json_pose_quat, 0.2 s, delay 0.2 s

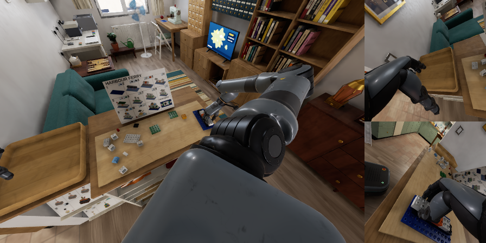R 215 -606 71, 1 1 -100, 61 79 1, 26, tips 17 24 123, 25 67 125, 6 67 124, -14 43 57. L 597 108 361, 0 0 -100, -100 0 0, 96, tips 17 13 122, 29 -106 123, 6 -107 125, -18 -107 121. Base. Head -58 51. Camera 91 -64 704, 34 -53 -78, -85 -53 0
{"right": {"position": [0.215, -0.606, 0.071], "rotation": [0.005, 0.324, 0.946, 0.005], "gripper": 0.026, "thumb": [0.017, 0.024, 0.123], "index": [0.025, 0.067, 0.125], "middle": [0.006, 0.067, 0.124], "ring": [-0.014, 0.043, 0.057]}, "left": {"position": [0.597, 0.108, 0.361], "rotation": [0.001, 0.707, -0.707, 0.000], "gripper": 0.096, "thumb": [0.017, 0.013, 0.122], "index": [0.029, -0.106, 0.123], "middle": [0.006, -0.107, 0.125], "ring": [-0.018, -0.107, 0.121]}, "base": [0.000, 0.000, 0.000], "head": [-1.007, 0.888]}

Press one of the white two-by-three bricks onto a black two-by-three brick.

{"right": {"position": [0.217, -0.607, 0.058], "gripper": 0.012, "thumb": [0.019, 0.043, 0.119], "index": [0.024, 0.057, 0.122], "middle": [0.006, 0.058, 0.121], "ring": [-0.013, 0.042, 0.057]}, "left": {"position": [0.597, 0.108, 0.362]}}
